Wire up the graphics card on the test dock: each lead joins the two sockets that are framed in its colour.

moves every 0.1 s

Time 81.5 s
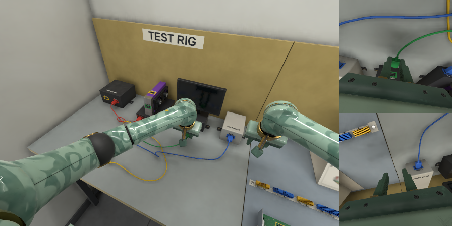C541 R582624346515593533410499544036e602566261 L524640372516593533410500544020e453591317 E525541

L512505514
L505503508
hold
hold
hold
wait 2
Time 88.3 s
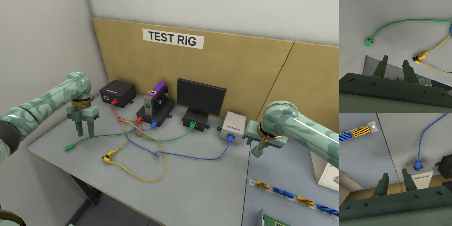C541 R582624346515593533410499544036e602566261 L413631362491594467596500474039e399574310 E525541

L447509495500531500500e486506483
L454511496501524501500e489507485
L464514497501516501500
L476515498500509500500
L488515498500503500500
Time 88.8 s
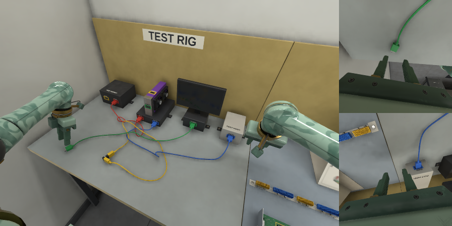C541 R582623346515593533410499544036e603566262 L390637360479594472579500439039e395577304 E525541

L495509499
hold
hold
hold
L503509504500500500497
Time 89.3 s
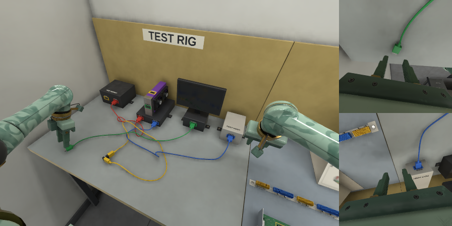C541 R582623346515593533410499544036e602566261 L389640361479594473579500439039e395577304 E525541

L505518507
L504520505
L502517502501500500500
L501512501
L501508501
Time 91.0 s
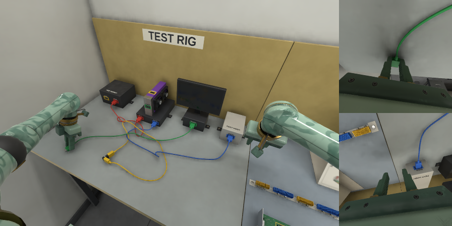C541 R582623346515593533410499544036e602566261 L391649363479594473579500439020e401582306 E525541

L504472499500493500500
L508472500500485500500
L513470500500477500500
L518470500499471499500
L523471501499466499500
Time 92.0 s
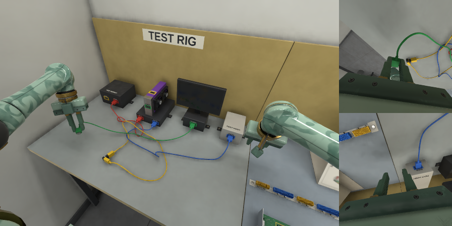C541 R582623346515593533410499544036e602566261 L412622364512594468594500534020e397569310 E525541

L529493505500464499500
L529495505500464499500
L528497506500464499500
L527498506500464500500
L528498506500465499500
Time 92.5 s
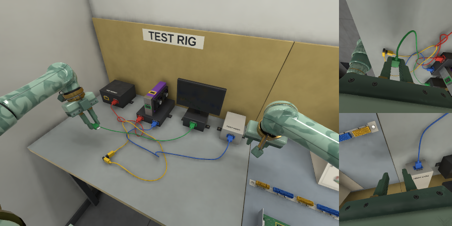C541 R582623346515593533410499544036e602566261 L428620367530594482551500586020e392567307 E525541

L527499507500465499500
L527500507500464499500
L527500507500464499500
L527500508500464499500
L527500509500464500500e502506500
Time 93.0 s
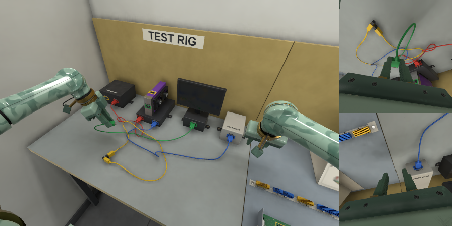C541 R582623346515593533410499544036e602566261 L443620371536593505486500599020e389566304 E525541

L528501510500464500500
L529501512501464499500
L530501514501465499500
L529503515500466500500
L529504516500469500500
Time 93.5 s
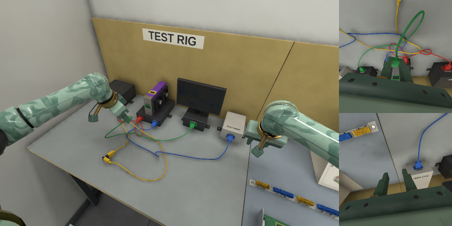C541 R582623346515593533410499544036e603566261 L457621377527593525432500573020e397573309 E525541

L527504518500473499500
L523505518501481500500
L519505518501489500500
L514505517
L509505514500499500500
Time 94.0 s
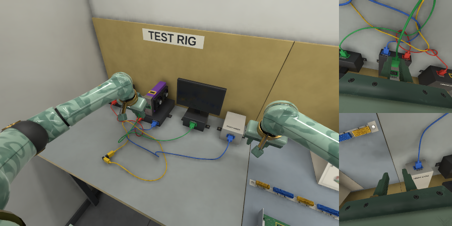C541 R582623346515593533410499544036e602566261 L471624388516593534410500544020e413579316 E525541

L505502507
L502500502
hold
hold
hold
hold
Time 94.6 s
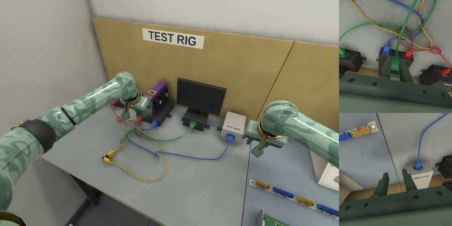C541 R582623346515593533410499544036e603566261 L472625390516593534410500544020e416579318 E525541

L499498509499500500500
L499497518498500501500
L502498517
L504500512
L503501508
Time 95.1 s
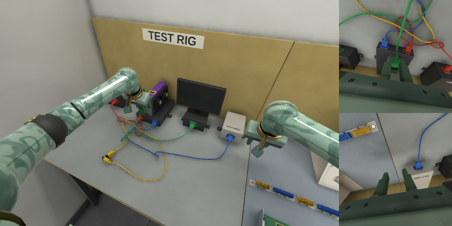C541 R582623346515593533410499544036e602566261 L473624398515594532410500544020e422578321 E525541

L502501506
L501502504
L500502503501499500500
L501501503
L501501502
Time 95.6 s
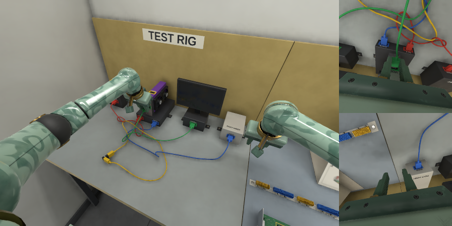C541 R582623346515593533410499544036e603566262 L474626400515593532410500543020e425578322 E525541

L501500503
L501500504501500499500
L502500506
L502499506
L502499507502500500500
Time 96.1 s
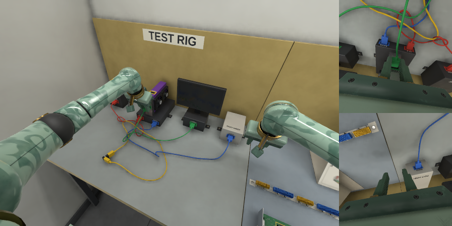C541 R582623346515593533410499544036e603566262 L475626401516593532410500543020e427578323 E525541

L503499509503500499500
L504499510
L504499510503499499500
hold
hold
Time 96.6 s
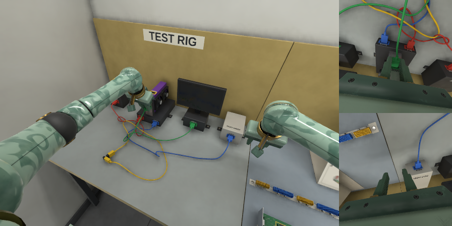C540 R582623346515593533410499544036e603566263 L476626403516593533410500544020e429578324 E525541

hold
L501499504501499499500
L498498498499499500500
L498498497
hold
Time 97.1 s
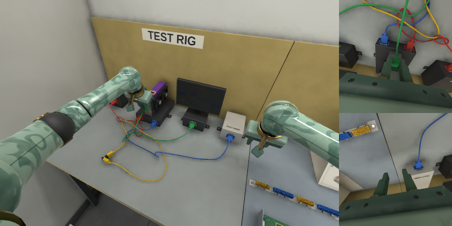C541 R582623346515593533410499544036e602566261 L474625401515594532410500543020e427578322 E525541

hold
hold
L500498499
L500499500500500500516
hold
hold
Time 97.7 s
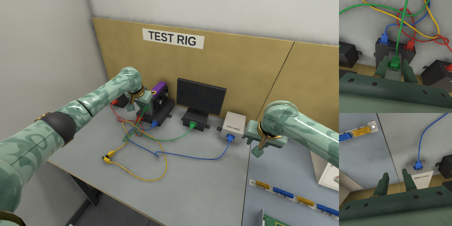C541 R582623346515593533410499544036e603566261 L475625402515594532410500543036e427578323 E525541

hold
L499498498
L496490491
L492482483
L488481479500503501500
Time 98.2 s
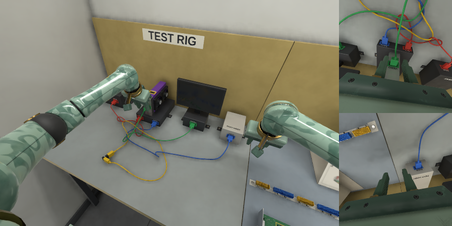C541 R582623346515593533410499544036e602566261 L472620397515593532410500544036e422577322 E525541

L488484479500507503500
L490490481501515505500
L491494483501522508500
L490496484502528511500
L490497484502532512500
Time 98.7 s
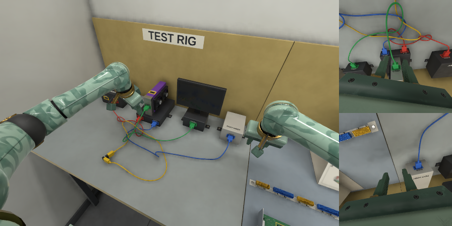C541 R582623346515593533410499544036e602566261 L467616388513594530434486574036e411575318 E525541

L490499484501534512500
L490500484501535512500
L490500485500534512500
L490501486499534513464
L492502486499535512500
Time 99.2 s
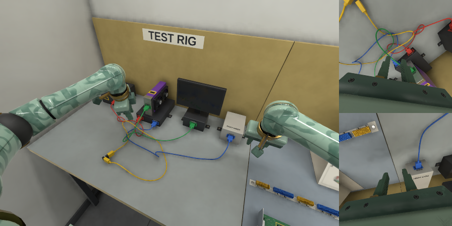C541 R582623346515593533410499544036e603566261 L461617379508597524497477597012e406572316 E525541

L492503487498534511500
L491503487497534511500
L491503487497534511500
L491504487496534511500
L491504486495534510500
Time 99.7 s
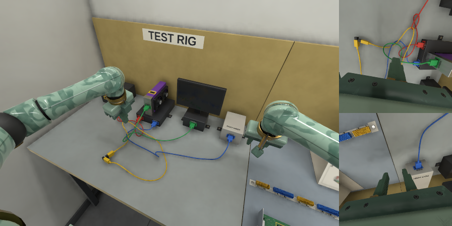C541 R582623346515593533410499544036e603566261 L456619372500599515562488578000e403571315 E525541

L491504486493535509500
L491505487492534509500
L491505487492534508500
L491505486491534507500e502504499
L490505485489534506500
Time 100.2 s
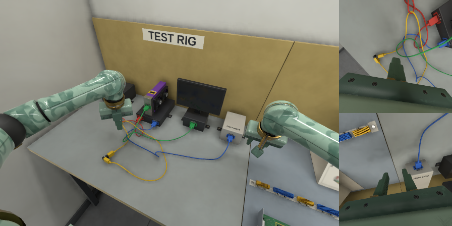C541 R582623346515593533410499544036e602566261 L451622365491600503597509524000e403571314 E525541

L490506485488534505500
L490506485487534504500
L490507484486533503500
L489508483485533502500
L488510483485532501500
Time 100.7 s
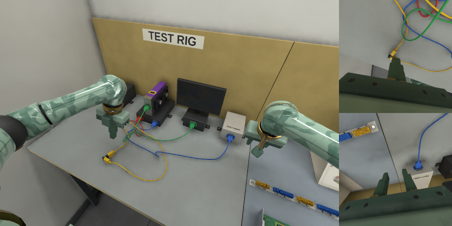C541 R582623346515593533410499544036e602566261 L445626357480597486590512458000e403572314 E525541

L489511483485528499500
L491512484486523498500
L491515487490516499500
L492518489495509499500
L495518492498504499500
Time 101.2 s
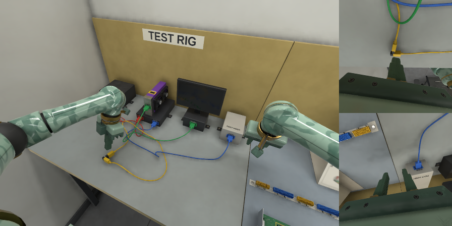C541 R582623346515593533410499544036e602566261 L440635349476594475572500430000e403576312 E525541

L497516495
L499510498
hold
hold
hold
hold
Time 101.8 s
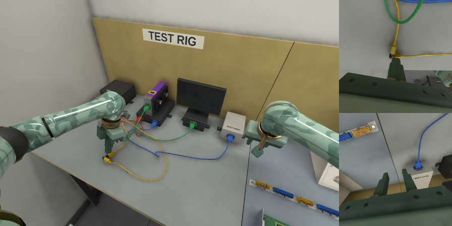C541 R582623346515593533410499544036e602566261 L440639349476594475572500430000e403578310 E525541

Le498490505
Le496481508
Le496479509
Le497480508
Le498482507
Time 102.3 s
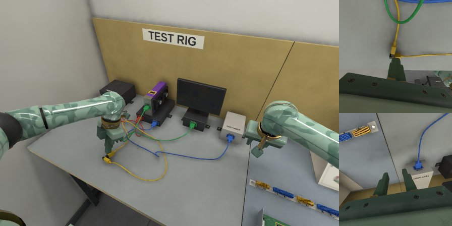C541 R582623346515593533410499544036e602566261 L440639349476594475571500430000e402570314 E525541

Le500482508
Le500483507
Le501483507
Le502483507
Le503483507
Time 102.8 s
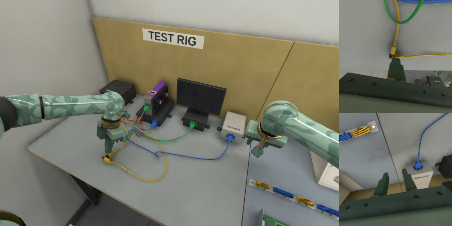C541 R582623346515593533410499544036e602566261 L440639349476594475571500430000e402560318 E525541

Le504484507
Le504487506
hold
hold
L500501499
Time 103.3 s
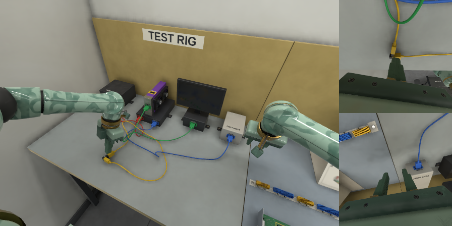C541 R582623346515593533410499544036e602566261 L440639349476594475571500430000e403555320 E525541

L503506502500498500500
L506511505501497500500
L505513504501498500500
L501511501500499500500
L496506503
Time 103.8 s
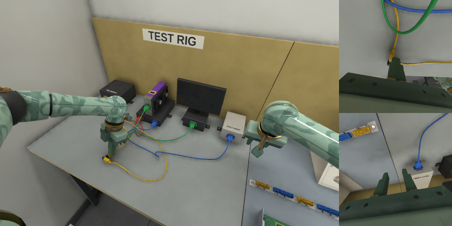C541 R582623346515593533410499544036e602566261 L442644350477594474574500432000e406558322 E525541

L492500507
L488500510
L489503510501500500540
L493503506501500500540
L498501501500500500539
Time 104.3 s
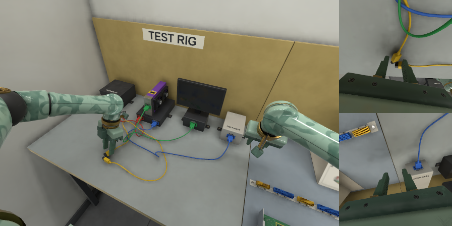C541 R582623346515593533410499544036e603566261 L437644354477594475574500432042e406558321 E525541

hold
L500500500
L501504502
L502508503
L502509502
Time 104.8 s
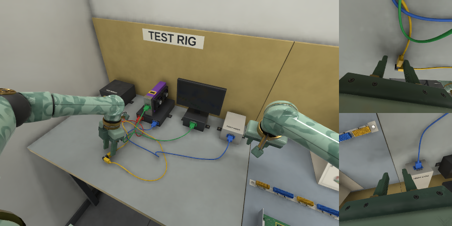C541 R582623346515593533410499544036e602566261 L438647355477594474574500432042e408560322 E525541

L502507501
L501504501
L500502500
hold
hold
L500499499500500500460
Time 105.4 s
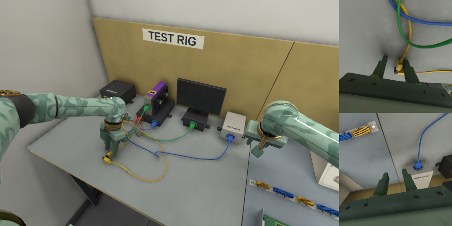C541 R582623346515593533410499544036e602566261 L438649355477594475574500432042e409561322 E525541

L500500500500500500460
L500500500500500500470
hold
hold
hold
L500497500501500500527
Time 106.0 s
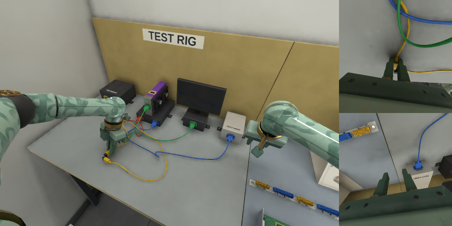C541 R582623346515593533410499544036e602566261 L438649355477594474574500432011e409561322 E525541

L500494499
L498488497
L497483496
L497481496500500499500
L496483496
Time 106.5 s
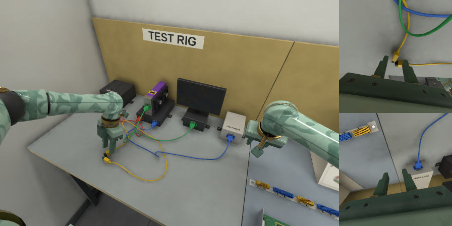C541 R582623346515593533410499544036e602566261 L438643354477594475574501432038e405557321 E525541

L497490497
hold
hold
hold
L505504497499507500462e505500503
L508509495499512501500e508502505
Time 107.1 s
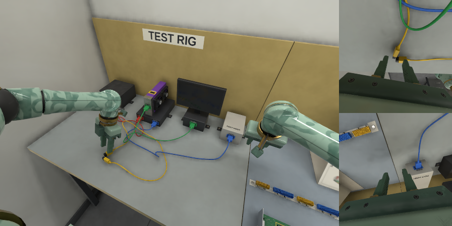C541 R582623346515593533410499544036e603566261 L437640353476594476571500429033e404556320 E525541

L506507496500509501500
L502503498
L500504499
L499508500
L496505504
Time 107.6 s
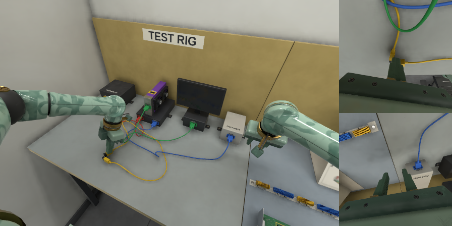C541 R582623346515593533410499544036e603566261 L439644352474594478565500424000e406558321 E525541

L493500508
L490501511
L490503511500500500540
L494504507500500500540
L498502502500500500536
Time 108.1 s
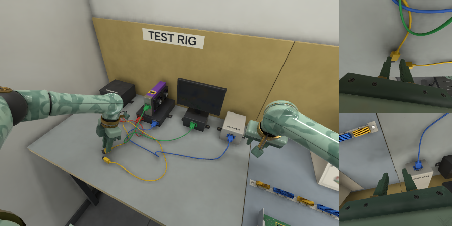C541 R582623346515593533410499544036e603566261 L435645356474594477565500424037e407558321 E525541

hold
hold
L501504501
L503508502
L503509502
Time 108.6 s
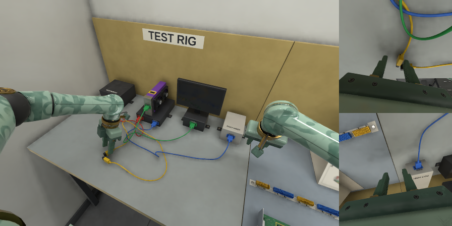C541 R582623346515593533410499544036e603566261 L435646357474594477565500424042e408559322 E525541

L502508502
L501504501
L501502500
hold
L500500499500500500460
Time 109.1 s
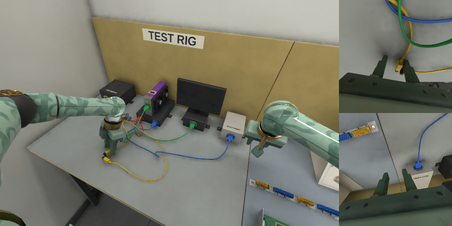C541 R582623346515593533410499544036e603566261 L436649358474594477565500424042e410561323 E525541

L500499499500500500460
L499499499500500500475
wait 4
L500500500
hold
hold
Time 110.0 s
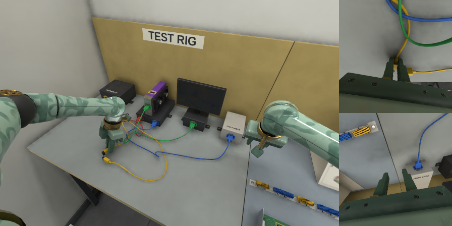C541 R582623346515593533410499544036e602566261 L436649358474594477565500424011e410561323 E525541

L500497500500500500527
L500493499
L498488498501500499500
L497484497
L496481496
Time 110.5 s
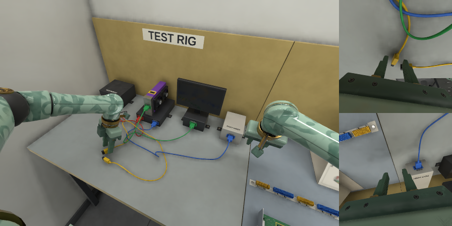C541 R582623346515593533410499544036e603566261 L436644357474594478565500424038e407558321 E525541

L496482495500501500500
L497489497
hold
hold
hold
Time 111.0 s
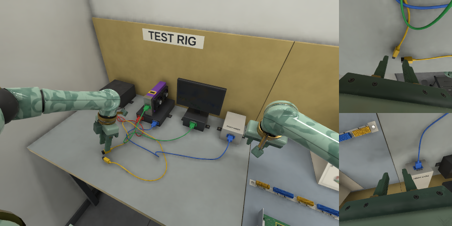C541 R582623346515593533410499544036e603566261 L434640356474594478564500423038e404556320 E525541

L499502503494502495485
L497505506487505491500
L496506507485507489500
L498504508486507489500e520516507
L499502507488506491500e520528502
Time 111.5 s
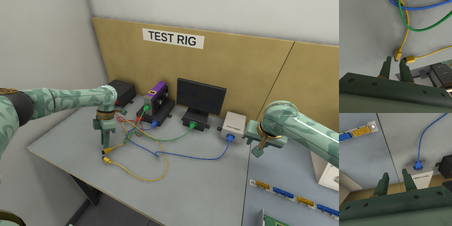C541 R582623346515593533410499544036e603566261 L433642359485591460555474421023e410561323 E525541

L498502505490504493500e520537497
L496503504491503494500e524537496
L496506502493503496500e527532495
L498511499e524528495
L500511495e512521493
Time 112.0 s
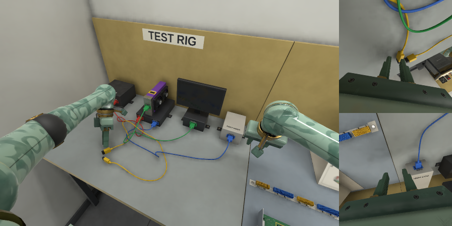C541 R582623346515593533410499544036e602566261 L432644361492585448547457423023e423579321 E525541

L503504492e497513491
L506502489500500501500
L507504486
L507507487
L505505491
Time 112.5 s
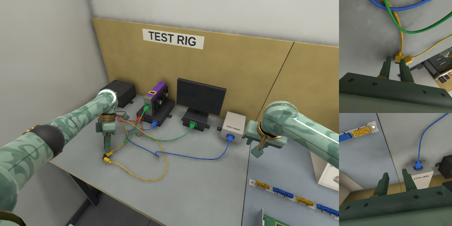C541 R582624346515593533410499544036e602566261 L435647356492585447547457423023e420584317 E525541

L505502492
L505501491
L504501493504500503500
L502503496510500506500
L502504499514500509500
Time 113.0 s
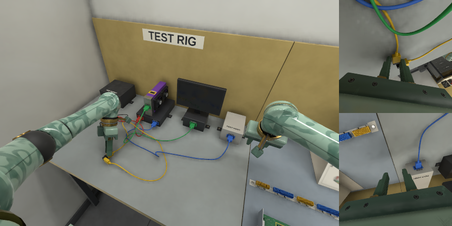C541 R582623346515593533410499544036e602566261 L437648353488588455549466420023e414585313 E525541

L502504500516500510500
L501505501517500511500
L501504501516500510500
L501503501512500507478
L500502501506500503500
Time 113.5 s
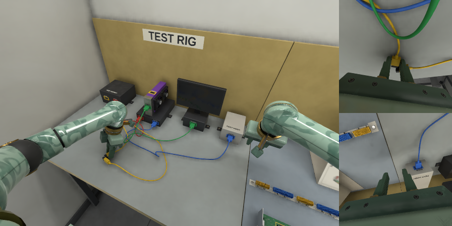C541 R582623346515593533410499544036e602566262 L438650353471594481552499415021e409587308 E525541

L500501501
hold
hold
hold
L500488501
L501475502501499500500
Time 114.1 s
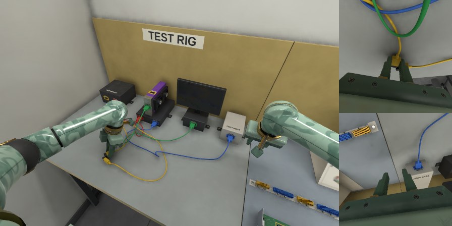C541 R582623346515593533410499544036e602566261 L438646353471594482552500415020e408586308 E525541

L503465504504496498500
L505459507509492496500
L509455513515487493500
L514452518520484489500e483483497
L519454525524483486500
